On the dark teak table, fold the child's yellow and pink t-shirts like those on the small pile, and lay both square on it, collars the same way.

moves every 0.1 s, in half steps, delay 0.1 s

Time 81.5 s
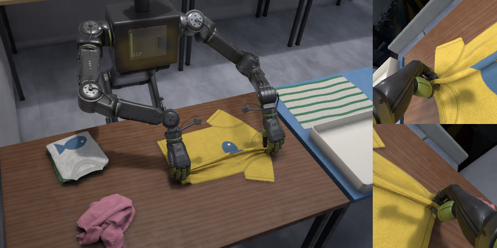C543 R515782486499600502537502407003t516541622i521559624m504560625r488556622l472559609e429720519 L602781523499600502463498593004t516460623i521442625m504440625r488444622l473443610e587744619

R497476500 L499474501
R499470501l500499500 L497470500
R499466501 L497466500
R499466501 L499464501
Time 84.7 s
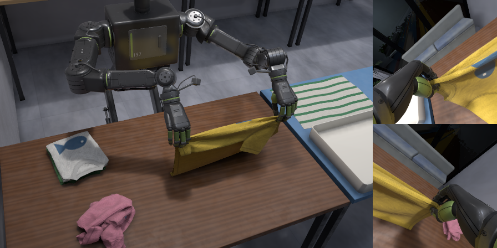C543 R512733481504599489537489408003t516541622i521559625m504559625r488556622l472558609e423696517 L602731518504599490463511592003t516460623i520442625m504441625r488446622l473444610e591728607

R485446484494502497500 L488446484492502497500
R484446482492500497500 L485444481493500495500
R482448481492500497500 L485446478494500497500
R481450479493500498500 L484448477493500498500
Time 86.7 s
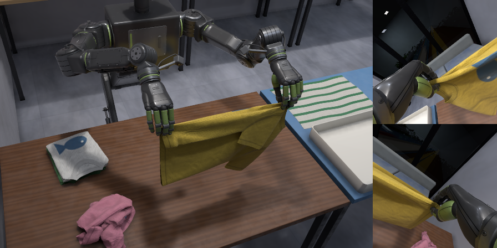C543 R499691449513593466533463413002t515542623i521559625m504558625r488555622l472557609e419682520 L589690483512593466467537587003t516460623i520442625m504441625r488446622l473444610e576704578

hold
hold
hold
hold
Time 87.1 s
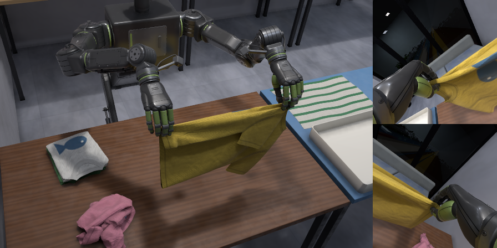C543 R499691448513593465533462413002t515542623i521559625m504558625r488554622l472557609e419682520 L589690482513593465468537587003t516460623i520442625m504441625r488446622l473444610e576704578

hold
R498498504i500494498
hold
R497498503
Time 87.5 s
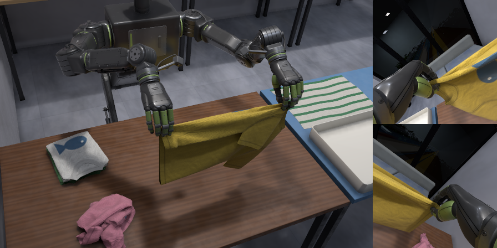C543 R499691448513593465533462413002t515542623i521559625m504558625r488554622l472557609e419682520 L589690482513593465468537587003t516460623i520442625m504441625r488446622l473444610e576704578

hold
hold
hold
hold
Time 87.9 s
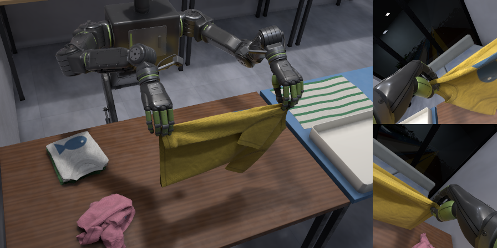C543 R499691448513593465533462413002t516542623i521559625m504558625r488554622l472557609e419682520 L589690482513593465468537587003t516460623i520442625m504441625r488446622l473444610e576704578

hold
hold
hold
hold
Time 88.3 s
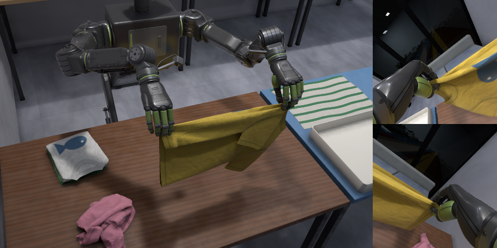C543 R499691448513593465533462413002t516542623i521559625m504558625r488554622l472557609e419682520 L589690482513593465468537587003t516460623i520442625m504441625r488446622l473444610e576704578

hold
R500506497 L500506497
R502514490 L505514490
R504526483 L508526485
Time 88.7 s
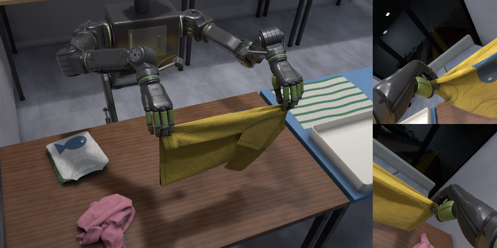C543 R499693447513593465533462413002t516542623i521559625m504558625r488554622l472557609e419683520 L590692481513593465468537587003t516460623i520442625m504441625r488446622l473444610e576705578

R504534480 L508534482
R502542482 L506540483
R501542486 L506542489
R499542493 L503540494
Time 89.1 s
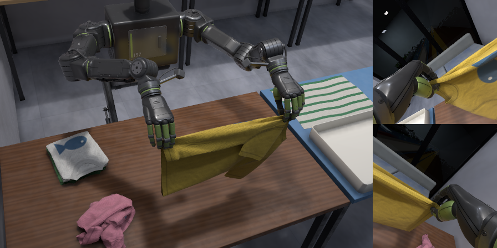C543 R500701443513593465533462413002t516542623i521559625m504558625r488554622l472557609e421686519 L592700477513593465468537587003t516460623i520442625m504441625r488446622l473444610e575708577

R497540500 L501538501
R494538511503502500500 L497536511
R491536519 L492536521
R487534531501500501500 L489536532
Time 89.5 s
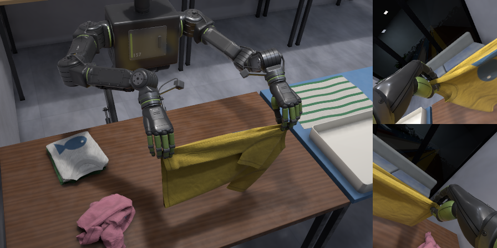C543 R500710444513593466532463413002t516542623i521559625m504558625r488554622l472557609e419691518 L592709478513593465468537587003t516460623i520442625m504441625r488446622l473444610e576714579

R483536537501500501500 L485534540
R483534540504500502500 L482534543
R483534540 L482534543e521530538
R483534540504500502500 L485534540e518530538
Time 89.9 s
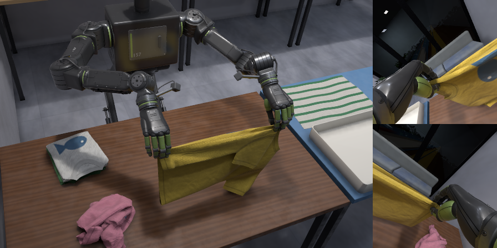C543 R496719453512594468533465412002t516542623i521559625m504558625r488554622l472557609e410695518 L588718487513593465468538587003t516460623i520442625m504441625r488446622l473444610e582725588

R486534538 L486534538500500500500e513532535
R486536535504500502500 L487536536e511530533
R486534532 L488534535
R484534533503500500500 L486534535500500500500
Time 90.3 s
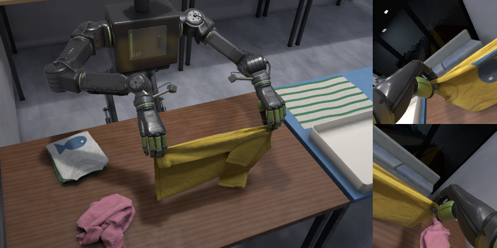C543 R494726459512595470533467411002t516542623i521559625m504558625r488554622l472557609e406698518 L586725494514592464468538587003t516460623i520442625m504441625r488446622l473444610e584730594

R484534533504500502500 L486532535
R486534535 L486532535497500500500
R486534535501500501500 L488534535
R487534533504500502500 L488534535
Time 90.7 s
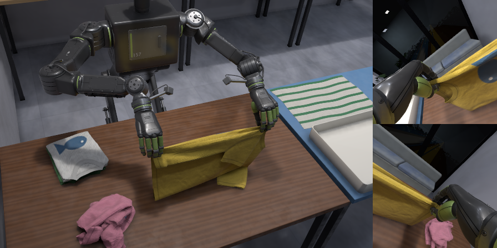C543 R491734467511595471533469411002t516542623i521559625m504558625r488554622l472557609e401701519 L583732501514592463468540586003t516460623i520442625m504441625r488446622l473444610e586736603

R486532532 L487534536
R486534535 L487532536
R486534535503500503500 L486532535
R484534533504500502500 L486532535499500499500
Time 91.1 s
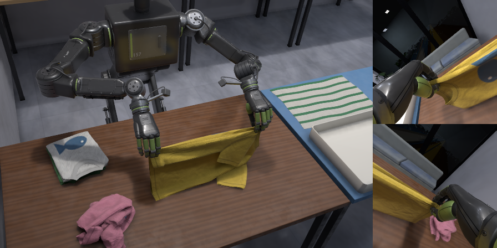C543 R488743475510596473534472410002t516542623i521559625m504558625r488554622l472557609e397705520 L580741509514592463468540586003t516460623i520442625m504441625r488446622l473444610e587741613

R486534535 L487534536
R486534535503500500500 L487534536
R486532535503500503500 L486534535
R486534535503500503500 L487534536
